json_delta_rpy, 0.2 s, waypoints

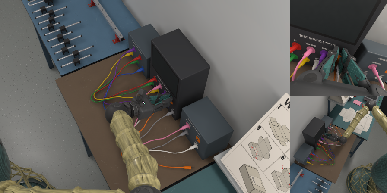R 827 -98 120, 95 0 -31, 0 -100 0, 11. Camera 367 -743 1333, 27 48 -83, 87 -49 0

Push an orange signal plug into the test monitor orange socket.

{"arm": {"position": {"x": 0.1, "y": -0.5, "z": 0.7}, "rotation": {"roll": 0.0, "pitch": -0.2, "yaw": 0.0}, "grip": 0.20}}
